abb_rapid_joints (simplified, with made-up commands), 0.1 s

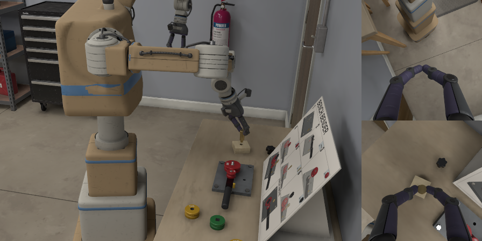R joints 92 14 -106 93 -58 -22 -127, 490 -83 945, 41 17 -90, 39 -92 0, 13, tips 0 -14 145, 0 15 146. L joints -18 122 7 107 -68 38 84, 279 468 1066, -15 -20 -97, -82 58 1, 0, tips 0 8 145, 0 -5 146. Torso joints 570. Base. Camera 165 -1342 1599, 7 90 -43, 100 -7 1
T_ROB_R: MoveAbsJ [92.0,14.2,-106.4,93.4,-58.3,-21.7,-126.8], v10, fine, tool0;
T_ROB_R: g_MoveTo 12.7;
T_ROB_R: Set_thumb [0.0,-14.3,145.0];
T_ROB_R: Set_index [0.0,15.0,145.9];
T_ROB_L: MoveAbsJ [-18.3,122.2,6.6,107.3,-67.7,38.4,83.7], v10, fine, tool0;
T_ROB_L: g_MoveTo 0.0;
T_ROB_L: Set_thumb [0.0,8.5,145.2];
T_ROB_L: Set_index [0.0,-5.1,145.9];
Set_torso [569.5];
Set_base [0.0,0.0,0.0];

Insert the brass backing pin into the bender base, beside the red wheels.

T_ROB_R: MoveAbsJ [93.7,18.2,-105.4,98.4,-62.3,-22.5,-120.3], v200, fine, tool0;
T_ROB_R: g_MoveTo 0.0;
T_ROB_R: Set_thumb [0.0,14.4,128.3];
T_ROB_R: Set_index [0.0,-28.5,116.1];
T_ROB_L: MoveAbsJ [-18.3,122.2,6.6,107.4,-67.7,38.3,83.8], v10, fine, tool0;
T_ROB_L: Set_thumb [0.0,6.1,144.0];
T_ROB_L: Set_index [0.0,-1.7,144.4];
